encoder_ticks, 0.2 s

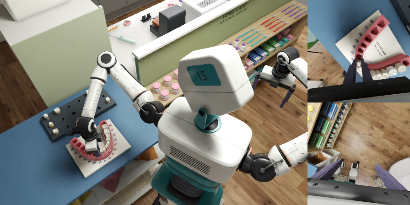R joints 131 35 -103 98 -56 97 -119, 412 -155 293, 0 0 -100, 0 -100 0, 128. L joints 138 65 55 131 82 71 -68, -155 450 74, -1 0 -100, 75 67 -1, 17. Torso joints 389. Base. Camera -471 -140 1235, 50 35 -79, 54 -84 -4
3538,2450,874,3160,1412,3153,689,128,3615,2784,2672,3533,2980,2850,1272,17,389,0,0,2048

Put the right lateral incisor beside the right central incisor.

3539,2450,874,3160,1412,3153,689,128,3616,2784,2672,3533,2980,2850,1272,27,389,0,0,2048
